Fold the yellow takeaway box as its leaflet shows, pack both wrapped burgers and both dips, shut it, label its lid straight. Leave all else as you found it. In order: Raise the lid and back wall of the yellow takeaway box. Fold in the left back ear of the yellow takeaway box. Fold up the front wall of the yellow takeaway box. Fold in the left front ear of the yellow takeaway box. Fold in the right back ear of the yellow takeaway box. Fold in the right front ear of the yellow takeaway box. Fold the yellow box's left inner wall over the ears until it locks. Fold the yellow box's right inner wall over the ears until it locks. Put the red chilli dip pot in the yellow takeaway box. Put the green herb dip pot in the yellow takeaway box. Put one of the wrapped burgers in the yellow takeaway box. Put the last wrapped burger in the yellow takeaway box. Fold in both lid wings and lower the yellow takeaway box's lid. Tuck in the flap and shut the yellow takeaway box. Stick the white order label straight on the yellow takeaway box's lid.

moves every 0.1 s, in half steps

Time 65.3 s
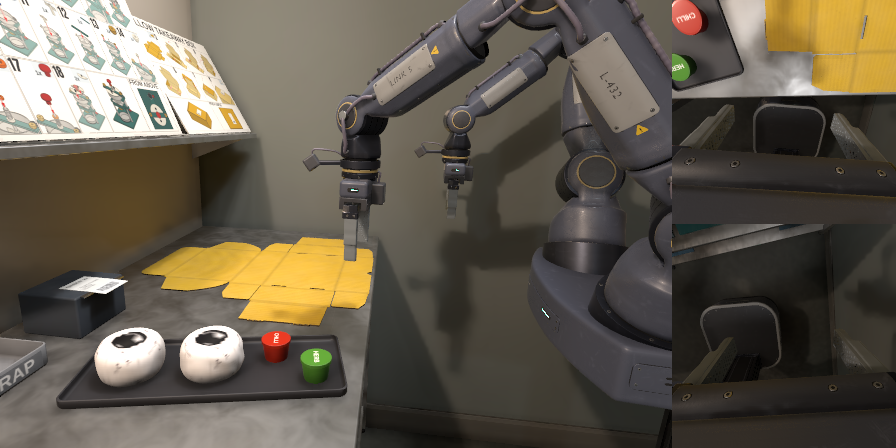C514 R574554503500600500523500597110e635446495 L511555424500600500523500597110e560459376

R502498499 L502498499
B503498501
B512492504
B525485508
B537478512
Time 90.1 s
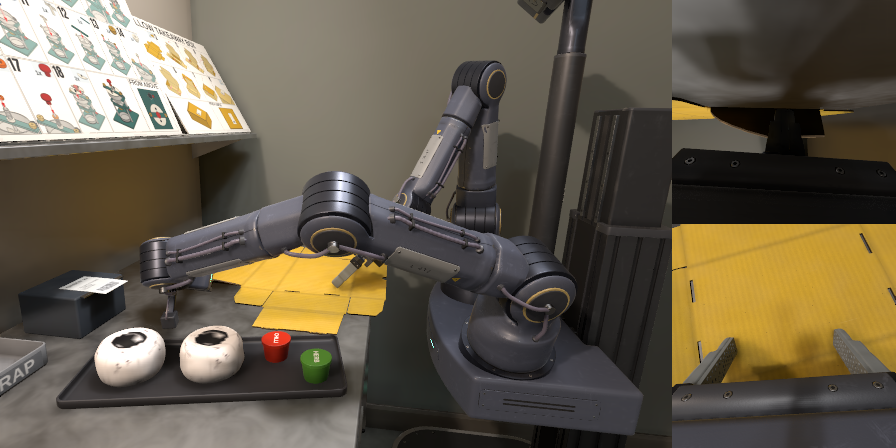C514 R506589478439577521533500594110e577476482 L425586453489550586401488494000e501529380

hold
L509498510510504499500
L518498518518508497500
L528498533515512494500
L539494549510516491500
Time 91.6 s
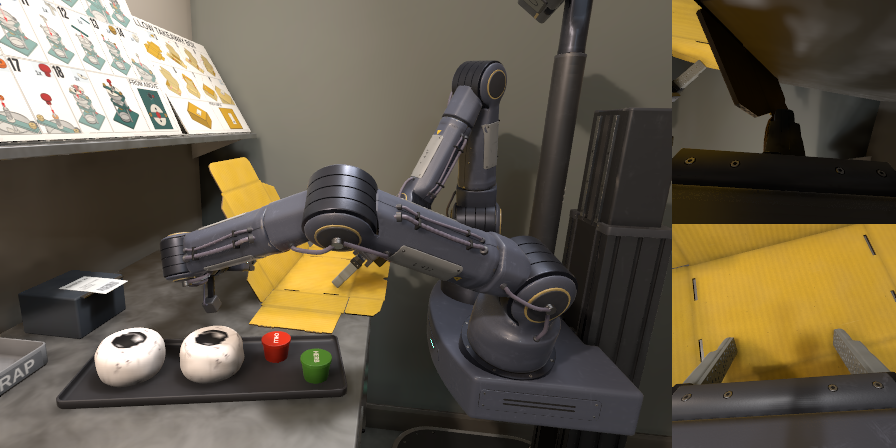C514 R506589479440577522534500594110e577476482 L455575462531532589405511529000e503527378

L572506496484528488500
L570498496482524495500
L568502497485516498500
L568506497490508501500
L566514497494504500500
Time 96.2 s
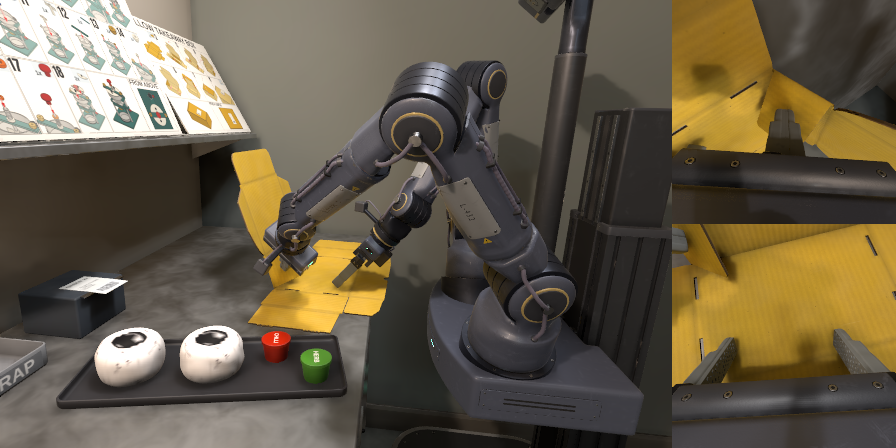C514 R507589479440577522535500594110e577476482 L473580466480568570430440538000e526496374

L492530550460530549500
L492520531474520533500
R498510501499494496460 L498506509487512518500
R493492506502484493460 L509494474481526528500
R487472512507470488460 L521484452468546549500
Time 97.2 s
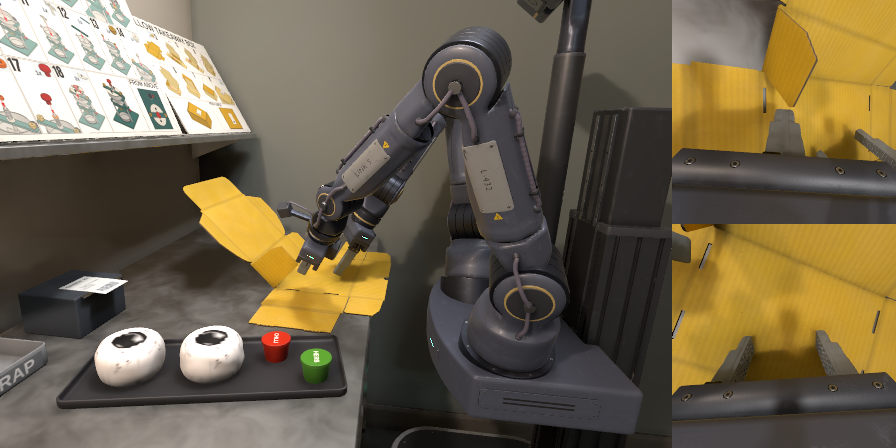C514 R500585487452588506474479594068e573476510 L485580460467581549530459586000e541483384

R479502529517442478500e475518566 L582506511462556519500
R477502530515442481500e476516553 L587508518461554518500
R476502526510442483500e477518544 L585510519463552515500e517490524
R475502522501442483500 L583508520465552516500
R474502518495442483500 L581508520465552516500
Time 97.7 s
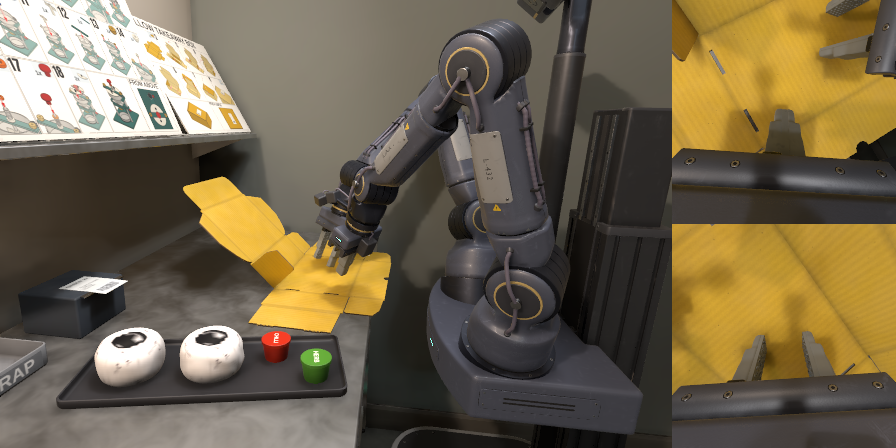C514 R493586493468594491428482567040e567480524 L506582464474590534573495568000e548479389

R473502520494438481500 L588508522461556518500
R469504524494432479500 L596510522456560519500
R471508523492434481500 L592516521456564521500
R477512521493442483500 L586522523459566522500
R487520512497464490500 L573528522462564526500
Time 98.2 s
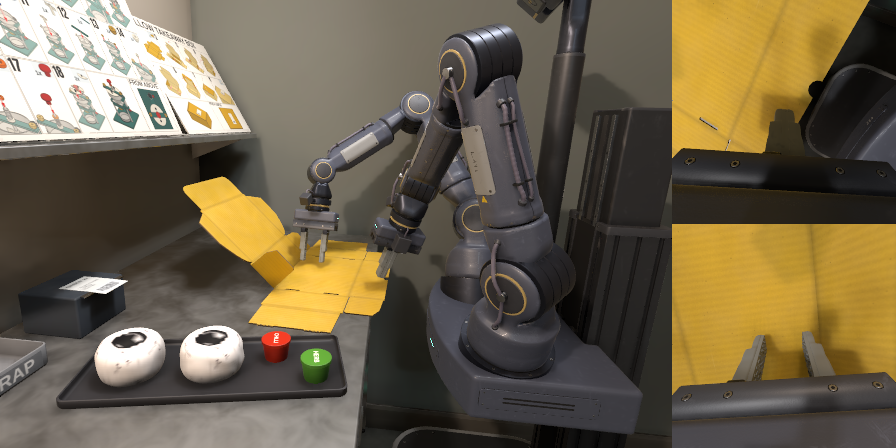C514 R486588499495597474402500520040e554491536 L529586471469594514595529513000e551478403

R497530503 L564532519464562525500
R502524499 L543522512476544517500
L518510505
hold
hold
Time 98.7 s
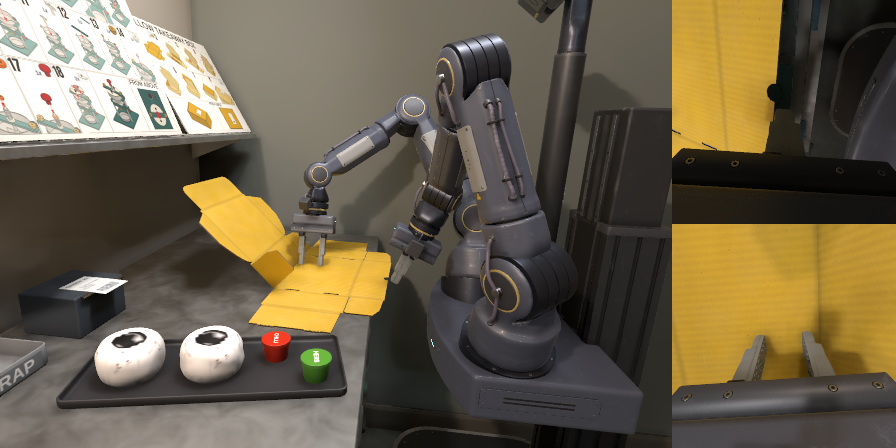C514 R485590499495597474401500517040e551493537 L536590473462592509591539484000e552479415

L502498499500500500500
L502498499
L500508500
L500530500500502500500
L494542500500504500500
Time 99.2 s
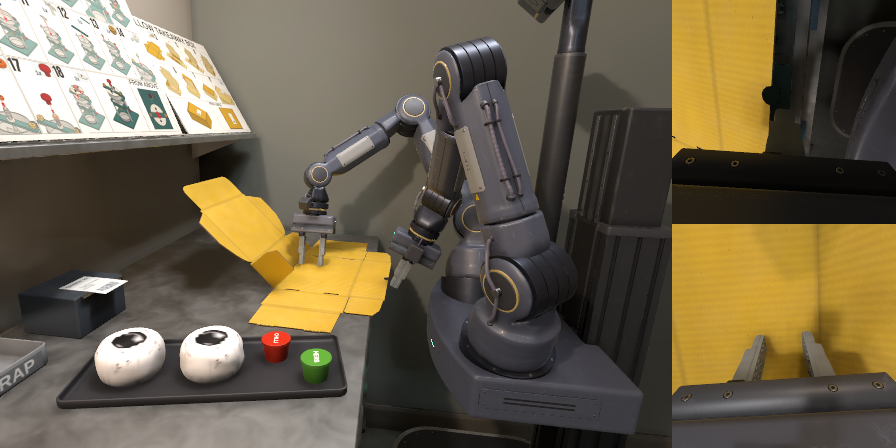C514 R485590499496597474401500517040e551493537 L536594473462592510591539483000e552479417

L482528503
L476500505502500499500
L478468504505502496500
L480444504509504495500
L473436506510504497500
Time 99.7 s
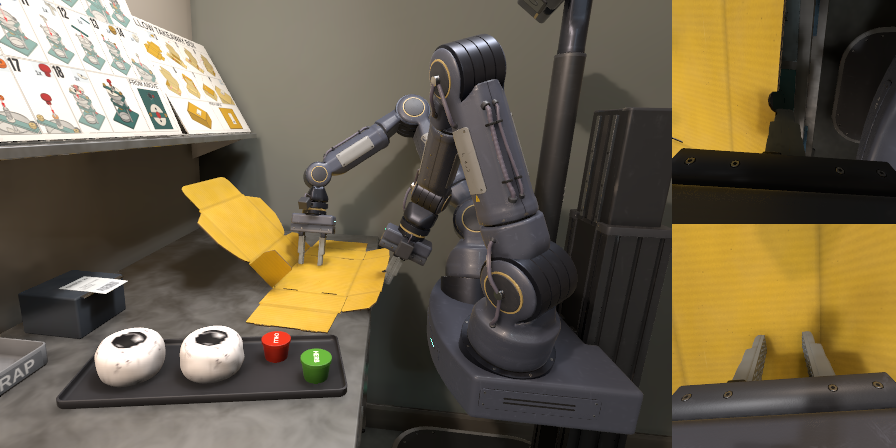C514 R485590499495597474401500517040e551493537 L532590474465593513591537483000e549479413

L463440509510504497500
L452446514510504497500
L444456514511502495500
L441468511512504490500
L438478510515504487500
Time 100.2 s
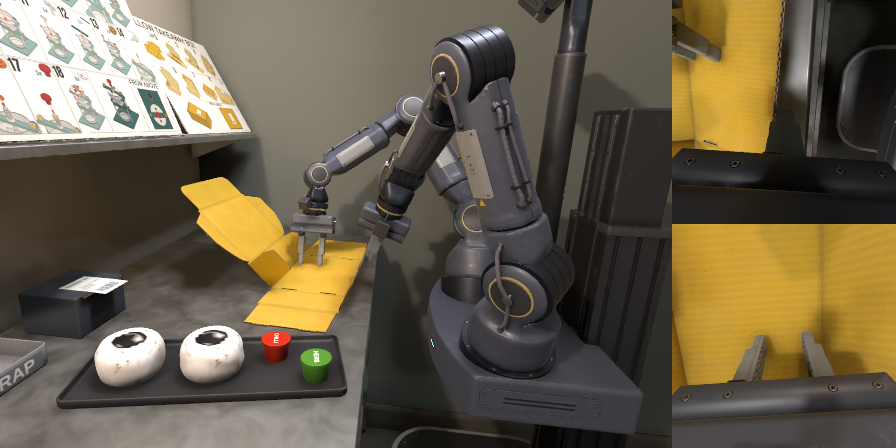C514 R485590499495597475401499517040e551493537 L519577477472593524593532482000e547479400

L436488508516504485500
L438500508516506483500
L438514508514506483500
L448518507513504486500
L470512503
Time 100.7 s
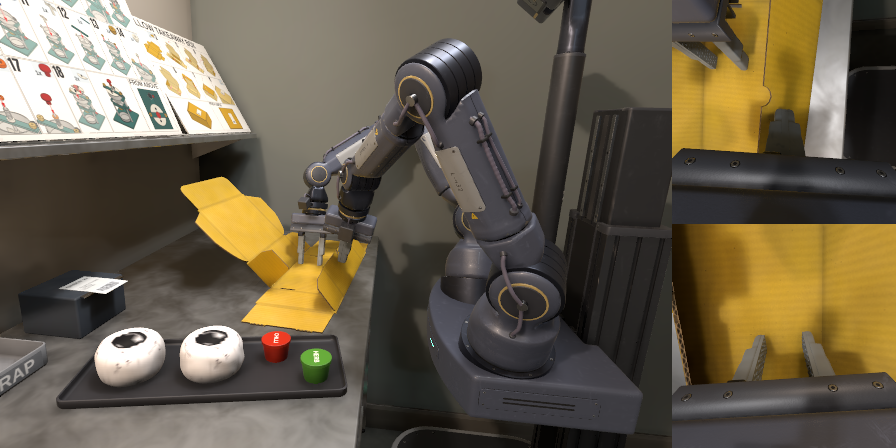C514 R485590499495597474401500517040e551493537 L504579479487592536596521481000e534485394

L495498489501498502500
L520484463495496510500
L536480437489496512500
L538490424485498504500
L533504420484498494500
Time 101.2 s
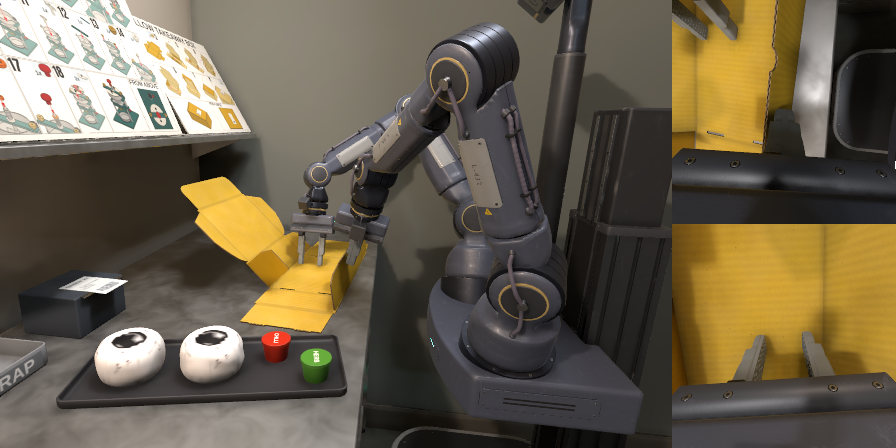C514 R485590499495597474401500517040e551493537 L511577467482594529595524482000e544481388

L528512419486498489500
L528516417491498490500
L523518420
L518520420
L516520420498500501500
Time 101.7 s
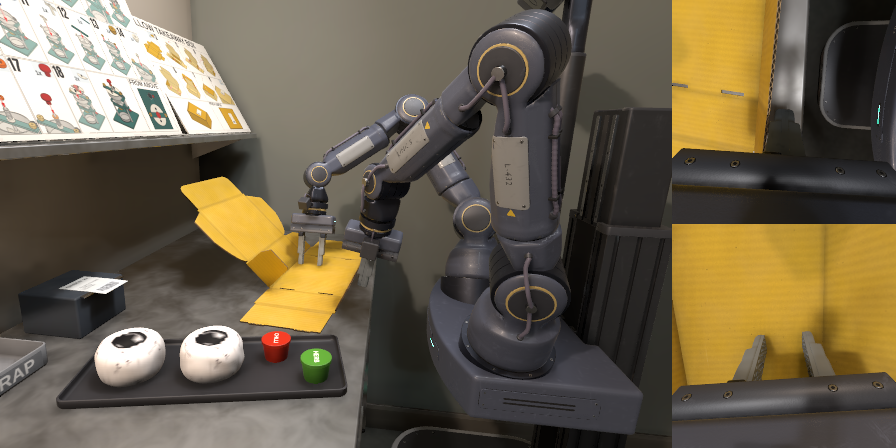C514 R485590499495597475401500517040e551493537 L516582445487596524597518482000e554480377

L506514434499500498500
L476494469503500495500
L452478501504500493500
L445476518507502490500
L448482530509502489500
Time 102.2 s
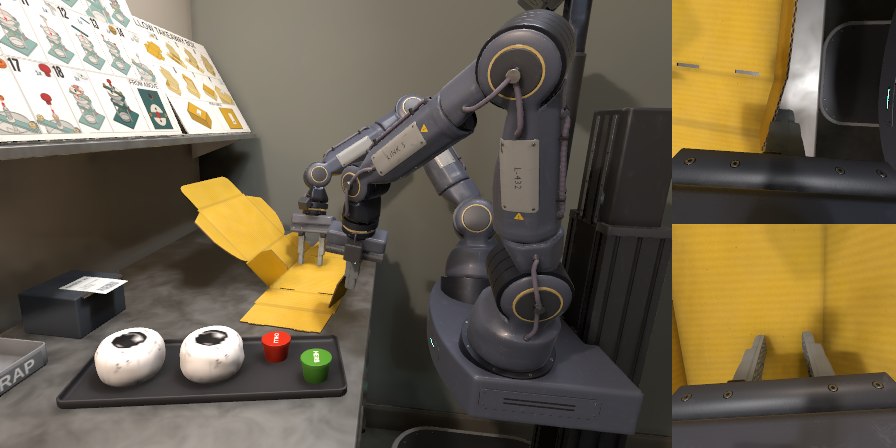C514 R485590499495597475401500517040e551493537 L507579441493596528598512481000e555481374

L454488543509500489500
L464494554507500490500
L477500563505502490500
L492506565504502493500
L506512565500500494500
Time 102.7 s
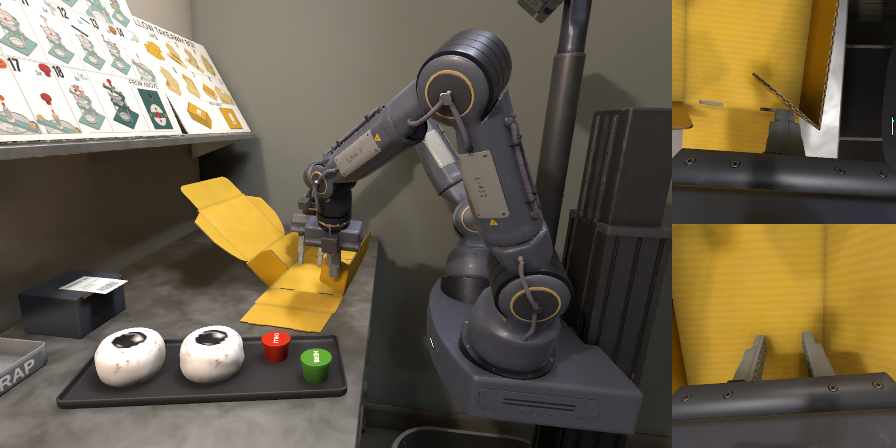C514 R485590499495597475401500517040e551493537 L501579456503595532598504481000e539485380

L520518561499498496500
L534524553497498497500
L532520547497500497500
L515510552
L496502551500500500540
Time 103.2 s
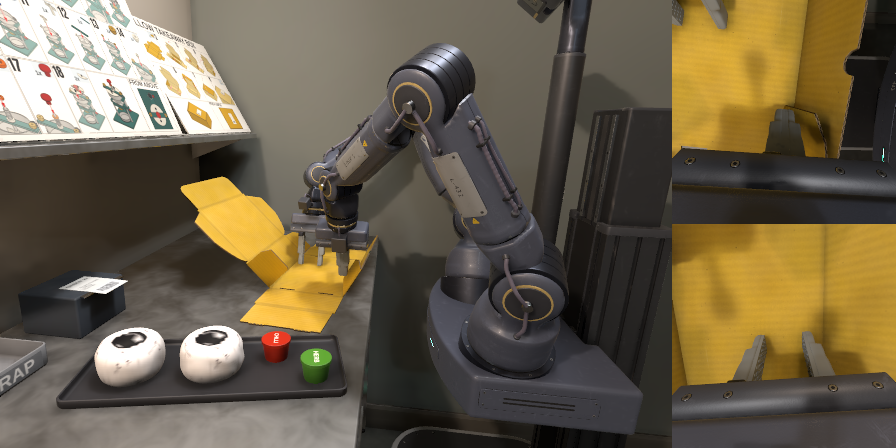C514 R485590499495597475401500517040e551493537 L506584470505595530598500481000e532488391

L486502546500500500540
L478506540498500501540
L470512532498500501540
L466516525498500501540
L466520518496500501540
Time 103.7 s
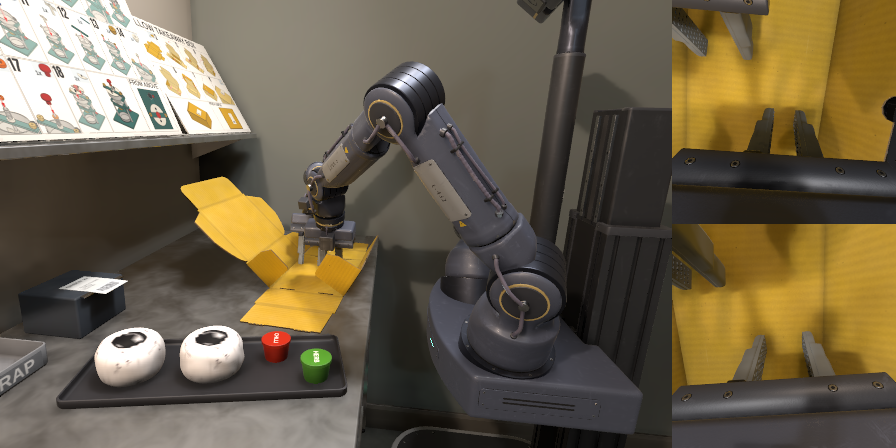C514 R485590499495597474401500517040e551493537 L498587479505596528598500481029e525492400

L477522513498500501538
L490526507
L496524501
hold
L499516498
hold
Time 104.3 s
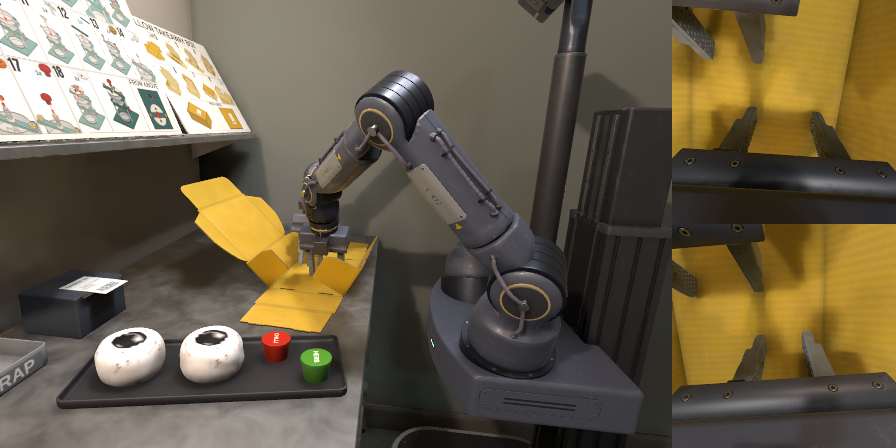C514 R485590499495597475401499517040e551493537 L496590481505596528598500481060e521495403

hold
R514486513498502499540
R526462532496504499540
R539456562490506503540 L500516500498500501500
R551472589488506503540
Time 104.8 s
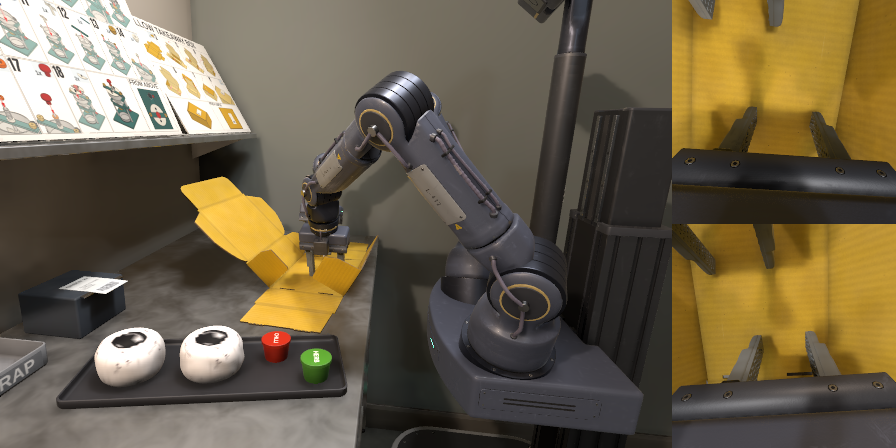C514 R491584509494595470402500520054e559490539 L496590481505596527598500481060e521495403

R549490611490506503540
R538502616494504502540
R529508627498502501534
R515510623
R482510597500500500500
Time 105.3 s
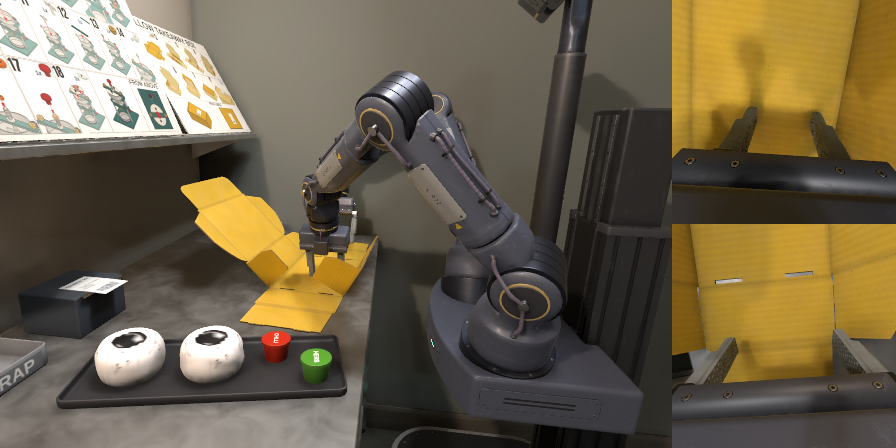C514 R498585540492594466403500523110e570490546 L496590481505596527598500481060e521495403

R449506561496500499500
R424504533494500500500
R421502506492500502500
R444504471485500504500
R471504444477500507500
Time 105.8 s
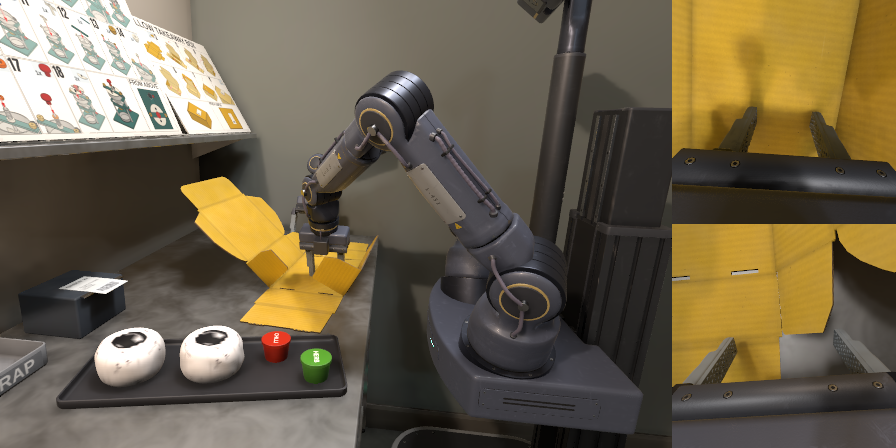C514 R482587542491590457402501522110e558501553 L496590481505596527598500481060e521495403

R500496442481500506500
R518482453488500503500
R534468467498500501500
R547460474504500499500
R549462469510500497500
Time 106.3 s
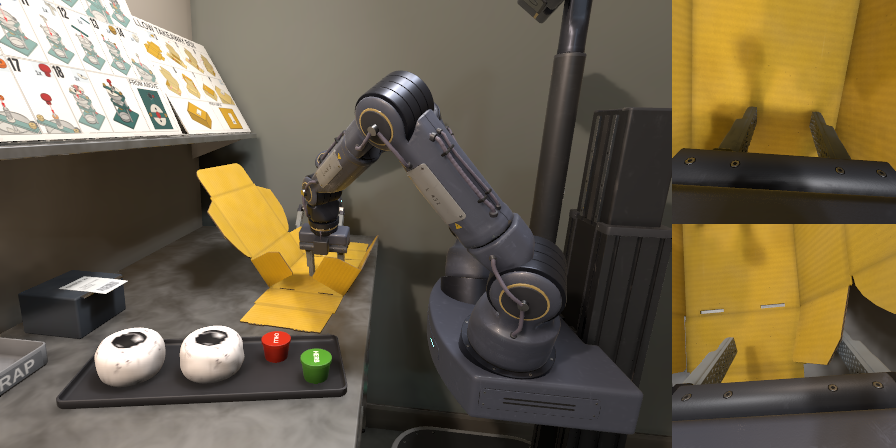C514 R489580532489587453403500523110e564496551 L496590481505596527598500481060e521495403

R545470460512500497500
R535480448512498499500
R527488442512498499500
R516496433512498497500
R503504432513498496500
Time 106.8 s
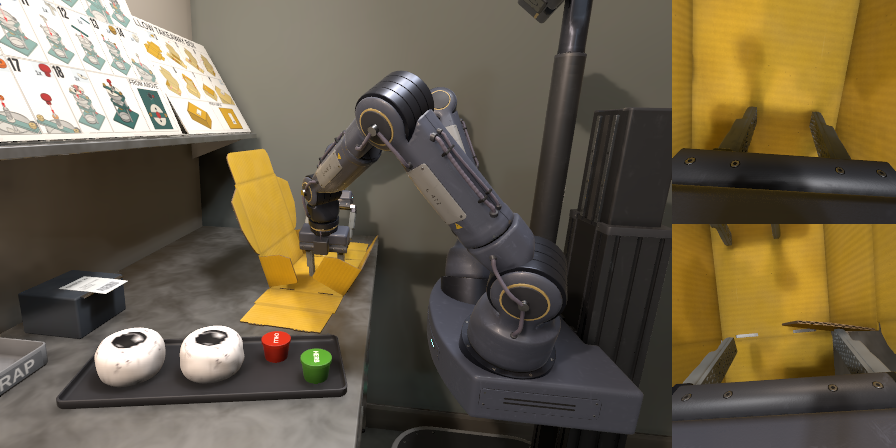C514 R496577518491593463403500523110e571487542 L496590481505596527598500481060e521495403

R490514438513498496500
R482526445515500496500
R472536454516500497500
R468540463514498498500
R479526479
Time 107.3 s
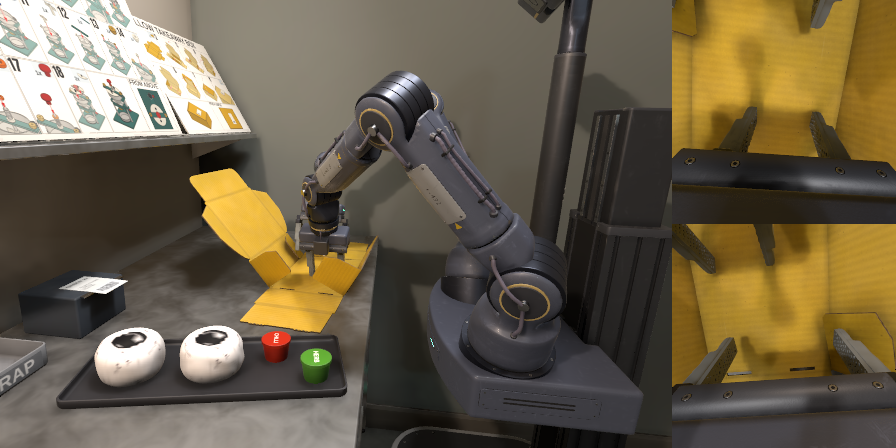C514 R490585506495597476402500522110e560489538 L496590481505596527598500481060e521495403

R495508497
R518488534492500502500
R537476568486500502460
R551476589486500502460
R558484591490500503460
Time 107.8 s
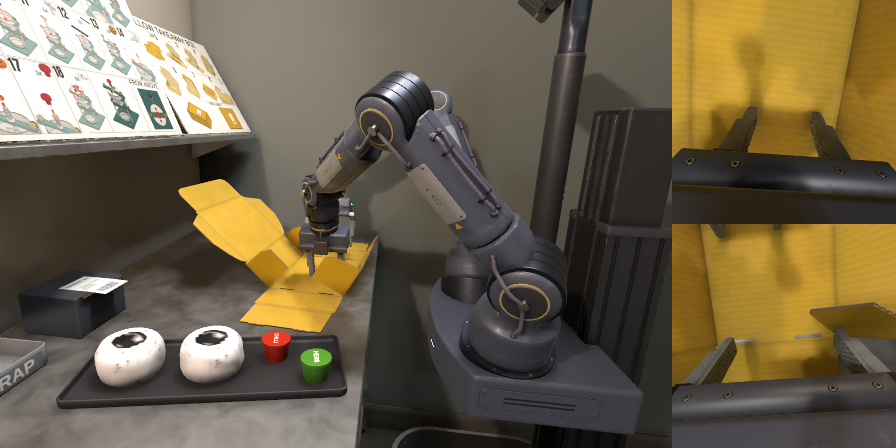C514 R497581520493595468402500522110e568488542 L496590481505596527598500481060e521495403

R570494590500502506500
R582500587512502511500
R591502576523502516460
R594502558528502519460
R596502528521500515460
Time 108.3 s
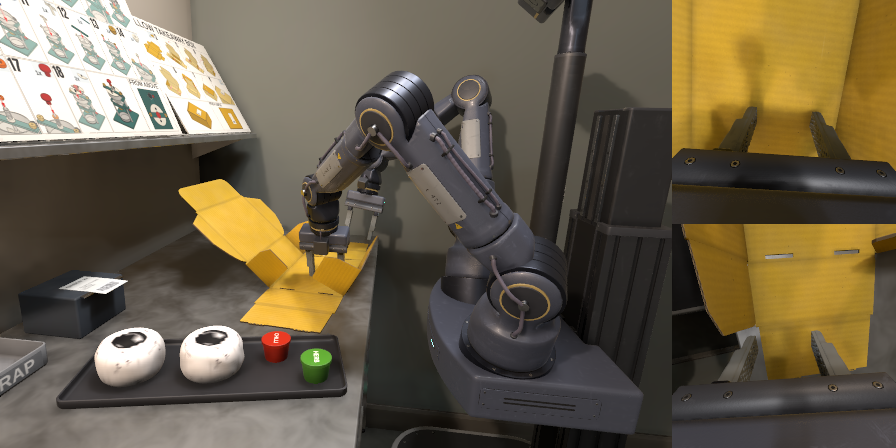C514 R520581539480596483404484522053e590480532 L496590481505596527598500481060e521495403

R591502496508500506460
R588502481502500499460
R583502472501500498469
R551502454
R511500438
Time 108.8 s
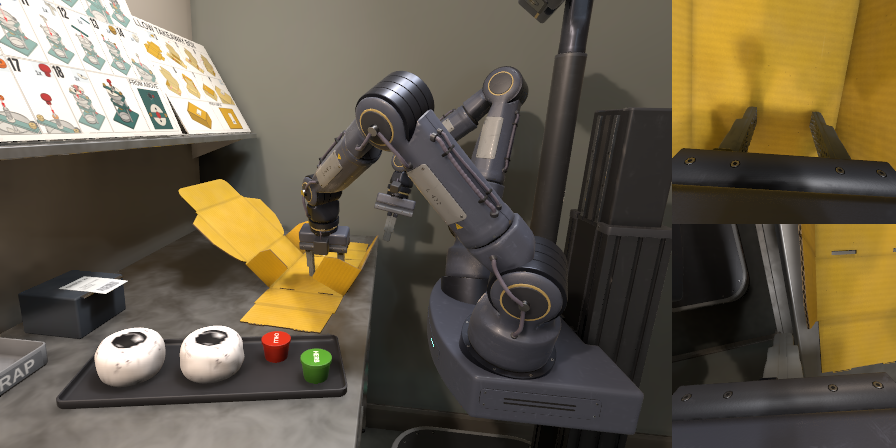C514 R538582531479597485404482522000e605476515 L496590481505596527598500481060e521495403

R482504439498500499500
R468506453
R455496480493498498500
R444482500490498495500
R438478501488498493500
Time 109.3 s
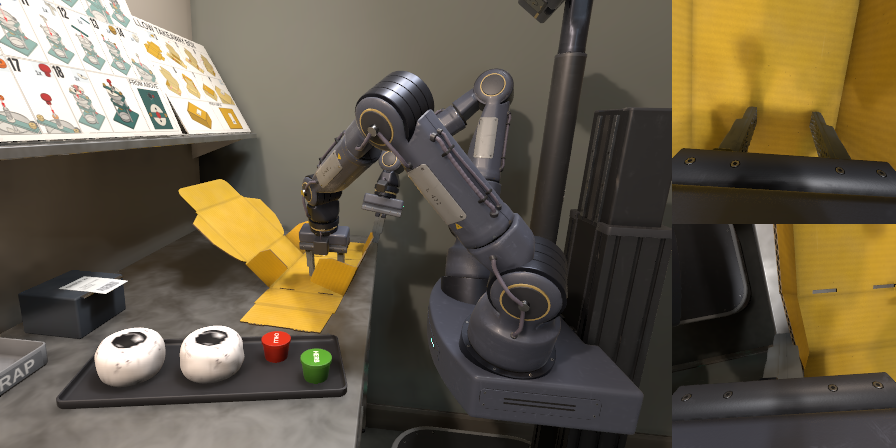C514 R527580524482596480403487522000e601477522 L496590481505596527598500481060e521495403

R437480491488500493500
R441486478488500495500
R446490464490500495500
R452498451492498494500
R463504444494500493500
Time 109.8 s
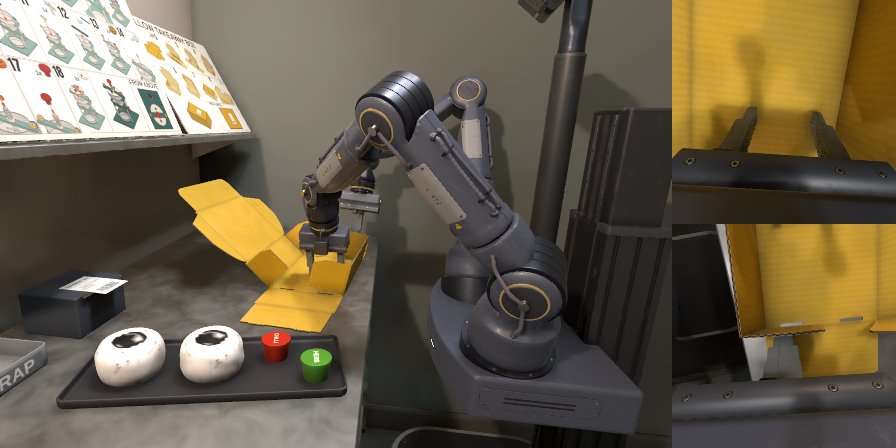C514 R514578517488595471403494522000e588480534 L496590481505596527598500482060e521495403

R480514437496500493500
R496520437501500496500
R514528440501500496500
R524530447501500496500e484506509
R518520468
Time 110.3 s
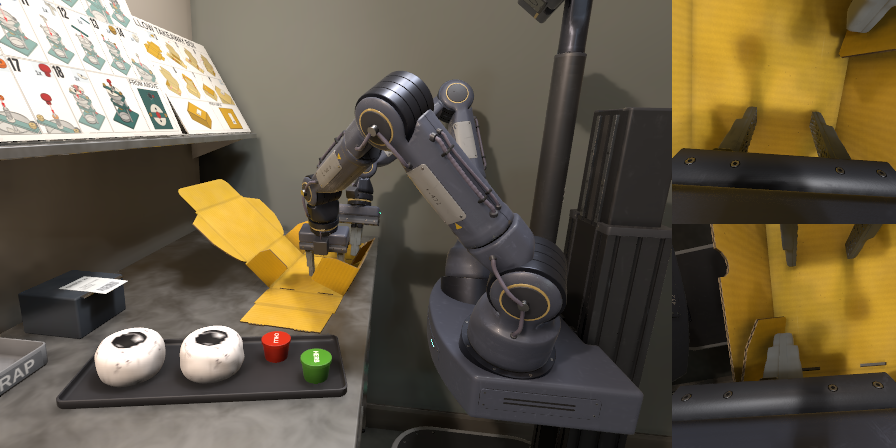C514 R514584500493595471402500522000e579483537 L496590481505596527598500482060e521495403

R507506488
hold
hold
hold
R500498506
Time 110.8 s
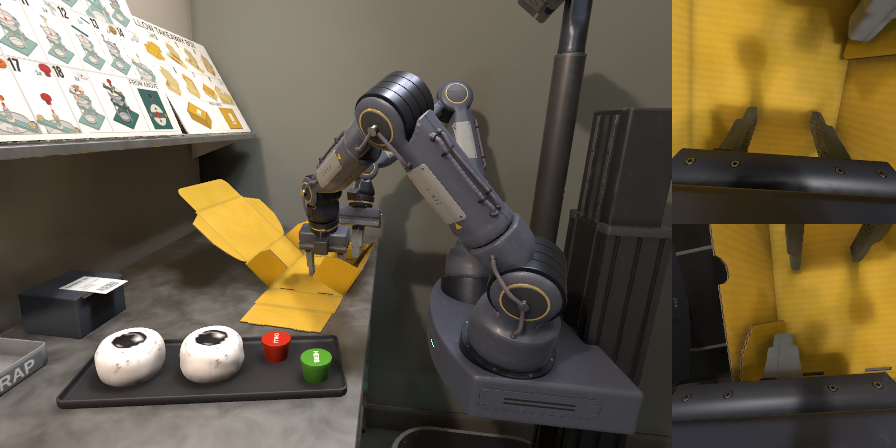C514 R515585500493595471402500522000e579483537 L496590481505596527598500482060e521495403

R491494532506500498500
R482490561512500497500 L501506498500500500460
R479488577513500496500 L500466494500500500460
R481486578513504496500 L499416488500500500460
R483486578515518496500 L497384484500500500460
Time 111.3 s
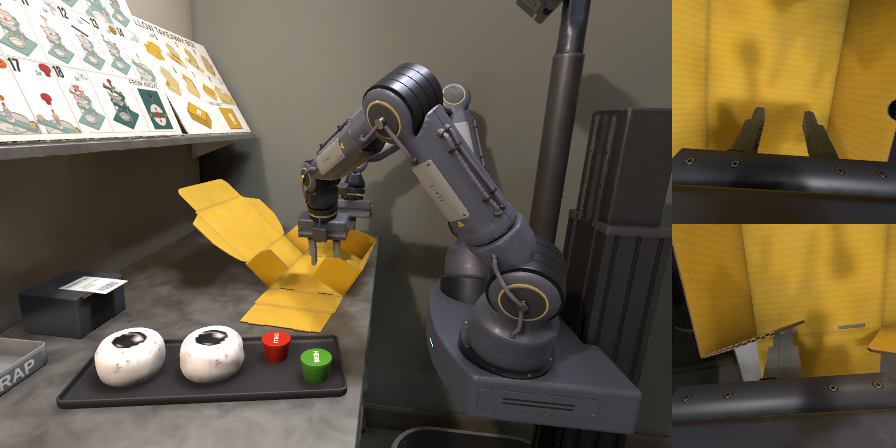C514 R510582517496598480403501525000e579483538 L495579479505596527598500482036e524492401

R488490579515538494500 L497388474500494500460
R491494578514564492500 L480420439491466496471
R496494578514582490500 L465452402479434494500
R498494580513588488500 L456474377473416493500
R500496579514590490500 L454486365473410493500
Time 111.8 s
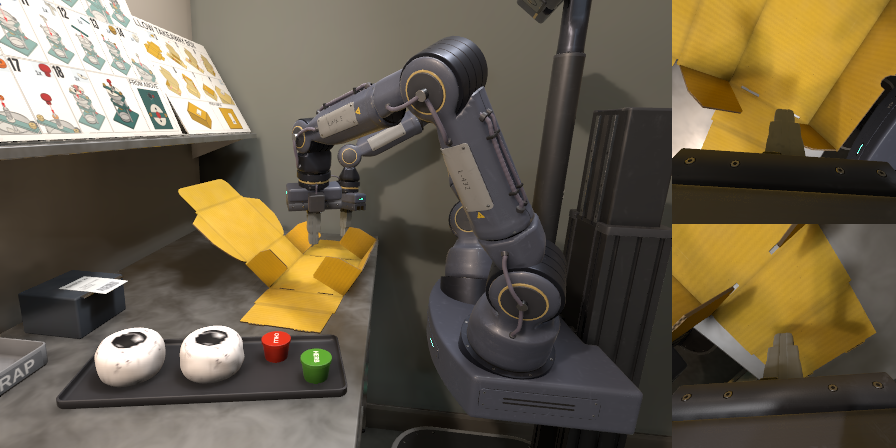C514 R508580538497600495438502578000e578483538 L488563458499599514596497529000e536485393

R501500581510594491500 L455500361474408491500
R503504582507594494500 L458514364477410492500
R505510582503592497500 L465540381486420496500
R505516576502586499500 L475562393493428498500
R504532551500558500500 L479576398498430499500
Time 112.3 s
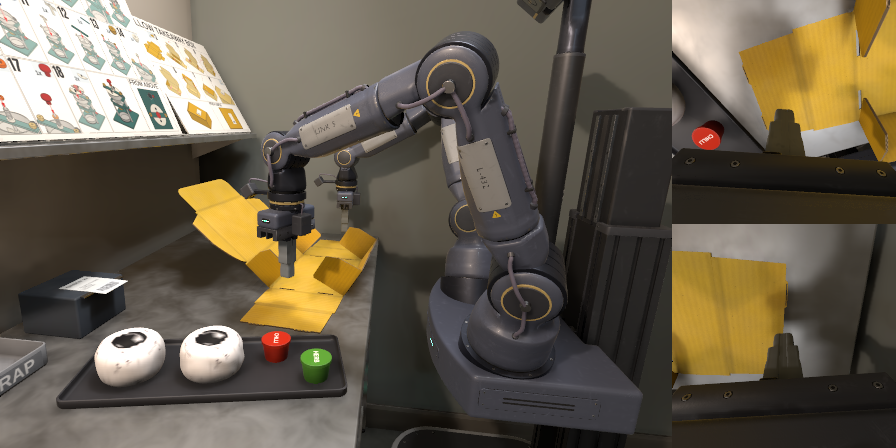C514 R508582558500600500509500600000e574485540 L479570428500600500554500584000e539483388

R502546522500528500500 L481582406500436500500
R501534504 L487580435501456502500e475516486
R502514499502502501500 L495574468501476502500
R502510499 L502556491
R501518496500500500500 L502532499
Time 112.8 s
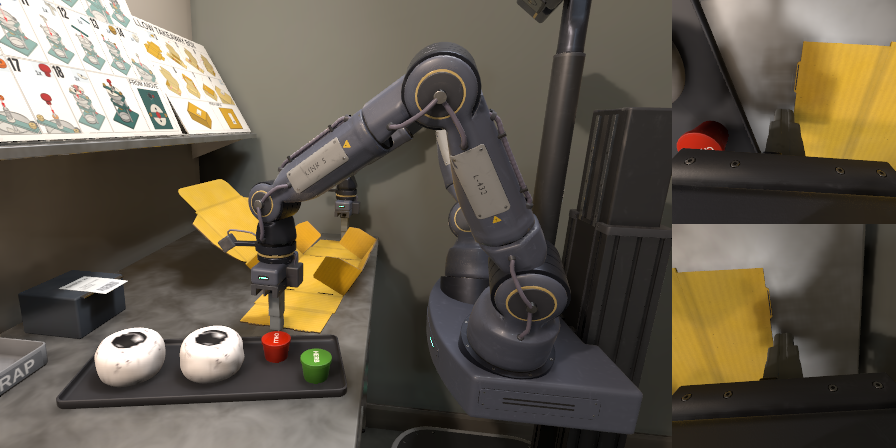C514 R508590561500600500522500598000e571487542 L476591414500600500522500598000e534487385

R500514492 L504514507
R499504490 L503504510
R499498490 L503502512500500500500
R500496494 L503498510
R500490494 L503494510
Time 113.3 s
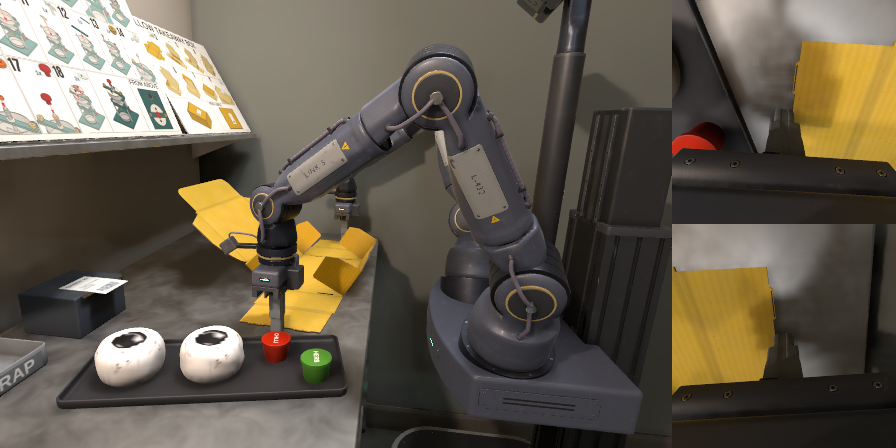C514 R508591560500600501522499598000e570488542 L476591414500600499521501598000e533487386

R498484494 L505486509
R498474492 L505474509
R499466488 L503466512
R497460482 L505460517
R498456478 L506454521
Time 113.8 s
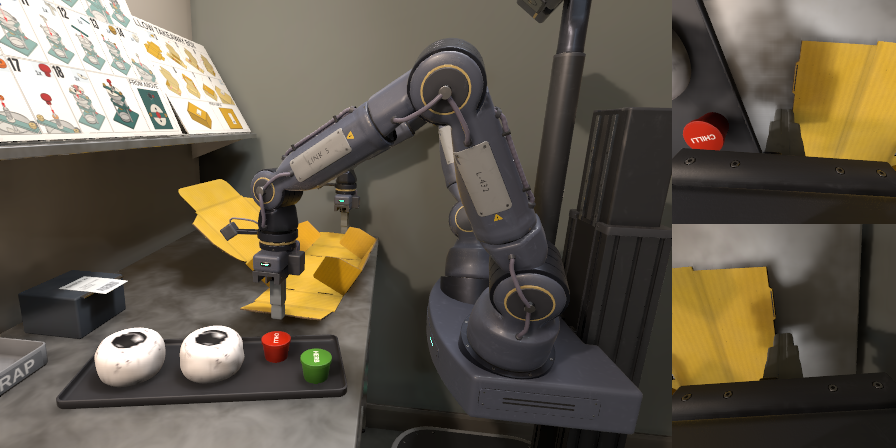C514 R508584559501600501522499597000e573486540 L476584416500600499521501598000e536486386

R495456470 L508454529
R494458464 L508458535
R492464457 L510464543
R489470449499500502500 L513470552
R484474432500498508500 L516472570504502507500
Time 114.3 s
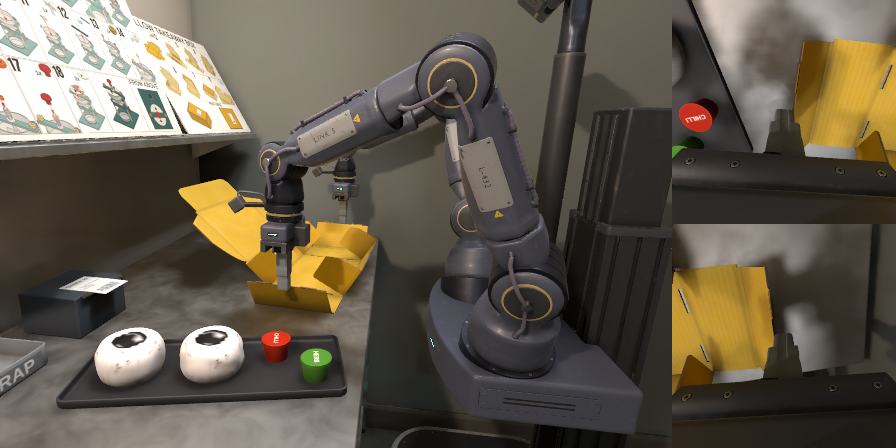C514 R506574549499600501522499597000e576483537 L478574425499600499521501598000e539483388

R482474418501498516500 L520474584506502515500
R485464421502500520500 L521464577506500521500
R487452429502500522500 L518452570507500523500
R486454431500500523500 L518452568510500520500
R484460425496500522500 L517458572513500517500
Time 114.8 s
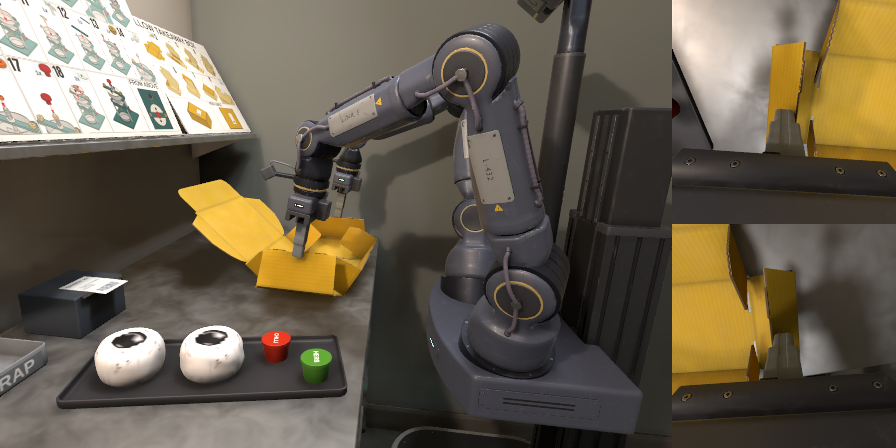C514 R502564530481598503522501597000e586479531 L482564445482598505521499598000e546480391

R484470423491500519500 L517472574517500514500
R484480423489500518500 L518482576518500511500
R486494431487500514500 L518492570517500508500
R488500437488500510500 L516500562516500504500
R490506443489500505500 L514508554513500500500
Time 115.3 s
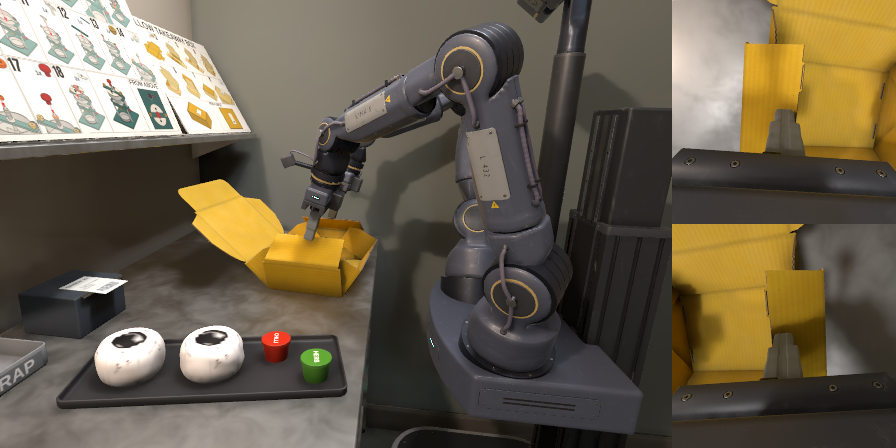C514 R498561512469595494522513597000e589479530 L486561463474595519522486597000e548479394

R490510451490500503500 L511510545510500499500
R496508472 L508508527506500498500
R501502496 L503500503
R512488540505500496500 L494488464494500502500
R520478582513500494500 L486480429487500504500
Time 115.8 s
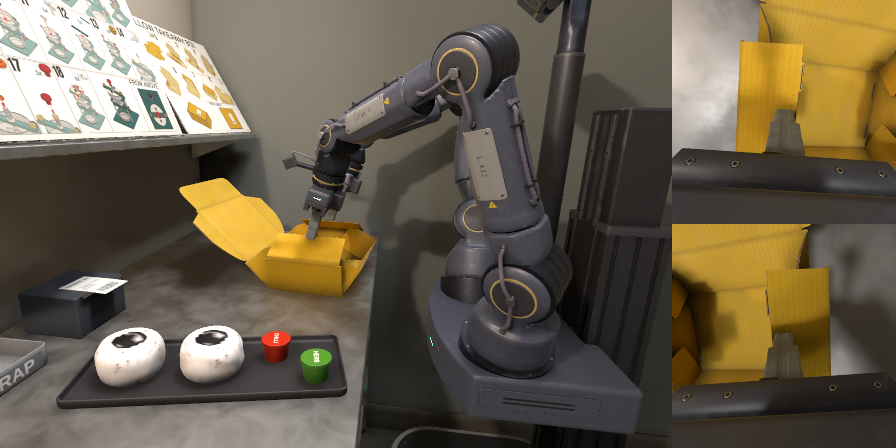C514 R498561513470595493522514597000e587479530 L486561463474595519522486597000e547479395

R523484602516500491500 L484484417482500501500
R523498602517500487500 L486494425481500499500
R522514598514500485500 L489500447484500501500
R521518586509500489500 L494502471488500503510
R513482552505500494500 L499502488492500502509
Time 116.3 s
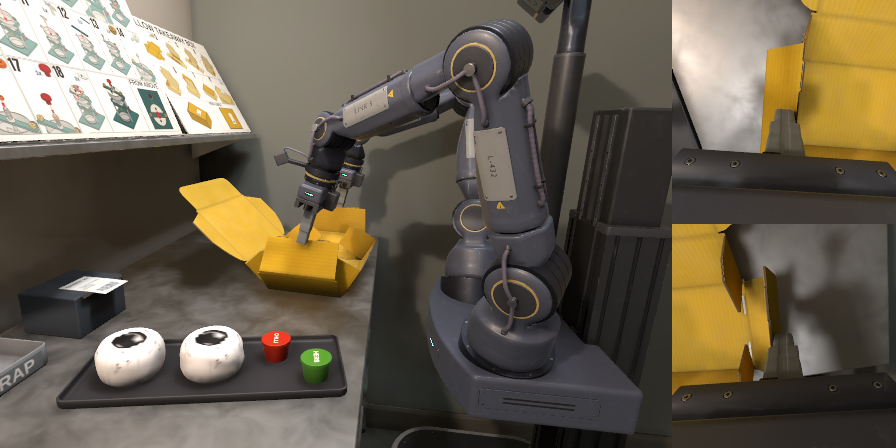C514 R503562537480598504522501598000e589479530 L483560449473596507522499598000e550478391

R503442518503494497540 L500500494496500501525
R488444489507466494540 L500500492500500500500
R478474475509436489540 L499500484502500499532
R470494467510418485540 L496500480
R471498465510414485534e444514521 L496500480500500500540
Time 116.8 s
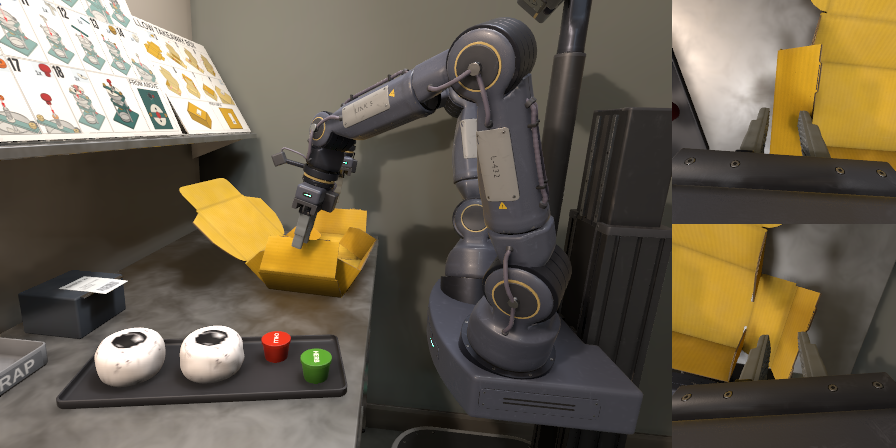C514 R498553533487599502475495597038e584480531 L483560446473596506522500598040e550478390

R471502465510414485500 L499500482
R472506469508416485540 L499500482500500500519
R471510465508414485540 L498500480
R472516467511416486540 L496500480
R473520466511416486531
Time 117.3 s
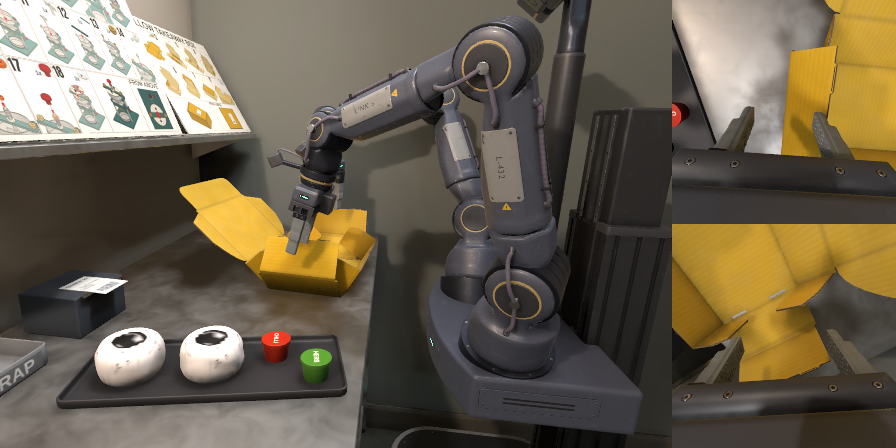C514 R490556525499600505414496550100e569484535 L482560441474596507522499598066e552478387

R474522468510420485500
R484514480506450492500
R496504493501480498500
R504498499
hold
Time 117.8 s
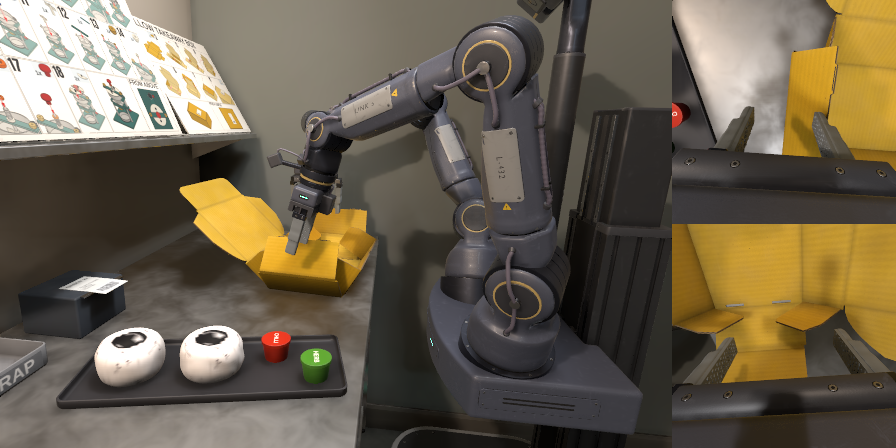C514 R487559521502600508402500522110e561487535 L481560441473596506522500598066e552478387

L501500498
hold
hold
R504498499
hold
hold
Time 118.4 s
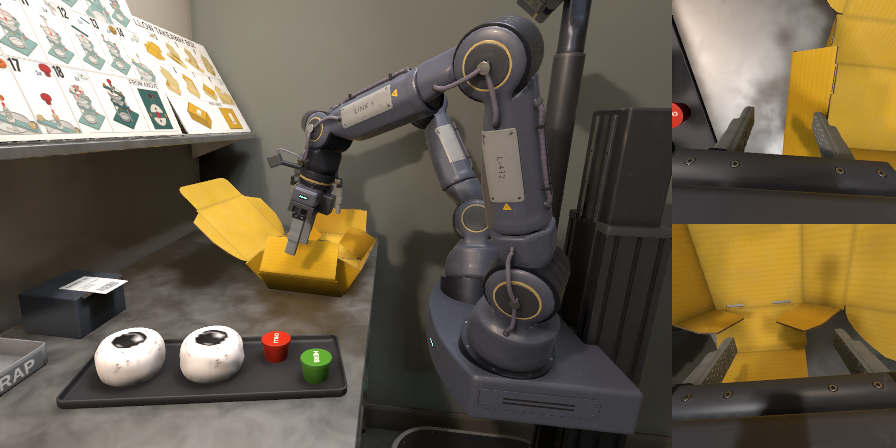C514 R488559521502600508402500522110e561487535 L481560441473596506522499598066e552478387

hold
R504522501500504500500
R507544504500506500500
R506544505499504498500
R502526501498502494500
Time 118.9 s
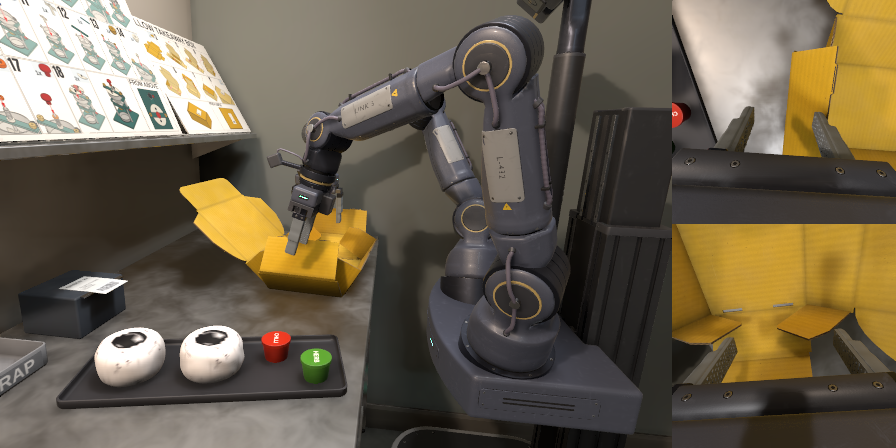C514 R488566522503600508403501525110e560488536 L481560441474596506522499598066e552478387

R502514499499500490500
R504508499499500488500
R513502494
R527498492499498498500
R535498490
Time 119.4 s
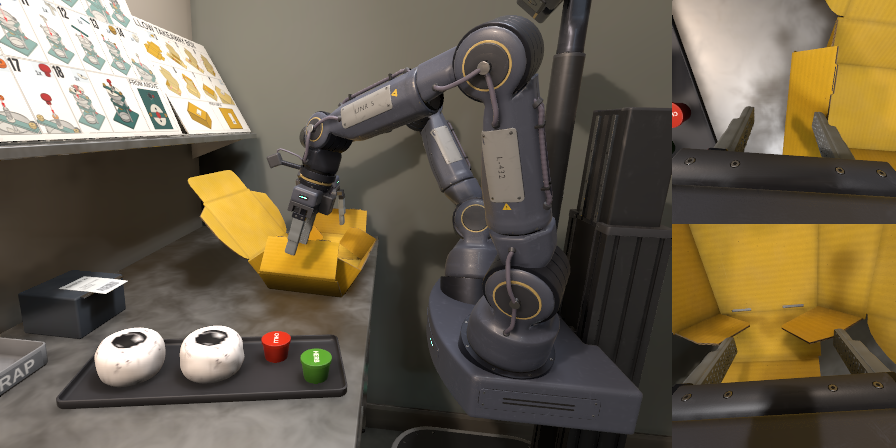C514 R492568521509599507403507524110e559489536 L481560441473596506522499598066e552478387

R535500490499498498500
R533502490499498496500
R533502490498496494500
R533504490498496492500
R533506490497498488500
